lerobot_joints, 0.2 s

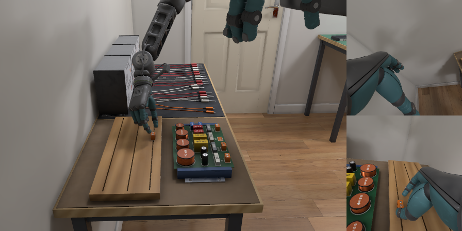R joints 52 66 -98 92 -38 21 118, 420 -262 62, -19 33 -92, 76 64 8, 19, tips 15 23 124, 16 70 125, 6 44 74, -10 41 66. L joints 49 60 -30 135 59 -100 53, 449 242 459, 0 0 -100, -100 0 0, 96, tips 15 12 123, 21 -106 124, 4 -106 125, -13 -107 122. Torso joints 482. Base. Camera 702 497 514, -38 -81 -45, -90 43 -1
{"right_j1.pos": 51.8, "right_j2.pos": 65.9, "right_j3.pos": -98.4, "right_j4.pos": 92.5, "right_j5.pos": -38.1, "right_j6.pos": 20.9, "right_j7.pos": 118.0, "right_grip.pos": 20, "right_thumb_x.pos": 14.9, "right_thumb_y.pos": 23.3, "right_thumb_z.pos": 124.2, "right_index_x.pos": 15.6, "right_index_y.pos": 70.5, "right_index_z.pos": 125.5, "right_middle_x.pos": 5.8, "right_middle_y.pos": 44.1, "right_middle_z.pos": 74.0, "right_ring_x.pos": -9.9, "right_ring_y.pos": 40.5, "right_ring_z.pos": 66.0, "left_j1.pos": 49.0, "left_j2.pos": 59.9, "left_j3.pos": -29.5, "left_j4.pos": 135.3, "left_j5.pos": 58.5, "left_j6.pos": -100.5, "left_j7.pos": 53.3, "left_grip.pos": 100, "left_thumb_x.pos": 15.1, "left_thumb_y.pos": 12.0, "left_thumb_z.pos": 123.1, "left_index_x.pos": 21.1, "left_index_y.pos": -105.7, "left_index_z.pos": 124.2, "left_middle_x.pos": 4.0, "left_middle_y.pos": -106.2, "left_middle_z.pos": 125.3, "left_ring_x.pos": -12.5, "left_ring_y.pos": -106.9, "left_ring_z.pos": 121.5, "t1.pos": 481.9, "forward.pos": 0.0, "left.pos": 0.0, "turn_left.pos": 0.0}

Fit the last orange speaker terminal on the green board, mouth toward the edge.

{"right_j1.pos": 56.5, "right_j2.pos": 63.8, "right_j3.pos": -101.5, "right_j4.pos": 90.6, "right_j5.pos": -44.5, "right_j6.pos": 27.1, "right_j7.pos": 117.6, "right_grip.pos": 20, "right_thumb_x.pos": 15.1, "right_thumb_y.pos": 23.6, "right_thumb_z.pos": 124.2, "right_index_x.pos": 15.5, "right_index_y.pos": 70.7, "right_index_z.pos": 125.5, "right_middle_x.pos": 5.7, "right_middle_y.pos": 44.1, "right_middle_z.pos": 74.1, "right_ring_x.pos": -9.8, "right_ring_y.pos": 40.4, "right_ring_z.pos": 65.2, "left_j1.pos": 48.9, "left_j2.pos": 59.9, "left_j3.pos": -29.5, "left_j4.pos": 135.3, "left_j5.pos": 58.5, "left_j6.pos": -100.5, "left_j7.pos": 53.3, "left_grip.pos": 100, "left_thumb_x.pos": 15.1, "left_thumb_y.pos": 12.0, "left_thumb_z.pos": 123.1, "left_index_x.pos": 21.1, "left_index_y.pos": -105.7, "left_index_z.pos": 124.2, "left_middle_x.pos": 4.0, "left_middle_y.pos": -106.2, "left_middle_z.pos": 125.3, "left_ring_x.pos": -12.5, "left_ring_y.pos": -106.9, "left_ring_z.pos": 121.5, "t1.pos": 481.9, "forward.pos": 0.0, "left.pos": 0.1, "turn_left.pos": 0.0}
